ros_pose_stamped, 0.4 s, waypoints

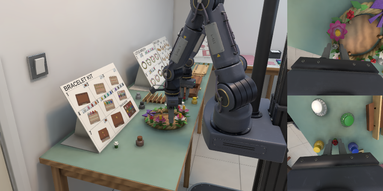R 317 -245 31, 0 0 -100, 97 -25 0, 18. L 317 107 59, 0 0 -100, 31 -95 0, 27. Base. Camera 111 1046 549, 32 -88 -36, -94 -34 -1
right_pose: {position: {x: 0.3165, y: -0.2447, z: 0.0314}, orientation: {x: -0.790, y: -0.613, z: -0.001, w: 0.002}}
right_gripper: {position: 0.0185}
left_pose: {position: {x: 0.3173, y: 0.1068, z: 0.0595}, orientation: {x: 0.987, y: 0.159, z: -0.001, w: 0.001}}
left_gripper: {position: 0.0273}
base: {forward: 0.0000, left: 0.0000, turn_left: 0.000}

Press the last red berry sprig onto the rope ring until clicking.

right_pose: {position: {x: 0.3090, y: -0.2110, z: 0.1018}, orientation: {x: -0.790, y: -0.613, z: -0.001, w: 0.002}}
right_gripper: {position: 0.0002}
left_pose: {position: {x: 0.3562, y: 0.1573, z: 0.1022}, orientation: {x: 0.988, y: 0.155, z: -0.001, w: -0.001}}
base: {forward: -0.0002, left: -0.0001, turn_left: 0.000}
